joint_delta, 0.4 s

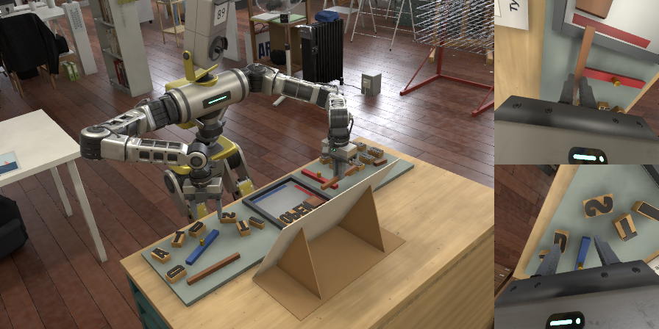R joints 111 60 -117 116 -85 78 -84, 392 -259 76, 1 0 -100, 67 74 0, 64. L joints 74 33 -67 82 74 -102 138, 517 184 74, 0 1 -100, -100 -5 0, 12. Torso joints 381. Base. Camera 1405 -774 904, -71 48 -51, 60 79 -10

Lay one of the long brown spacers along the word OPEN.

R499501500500499499500500 L516337464476491498623495 B500500500
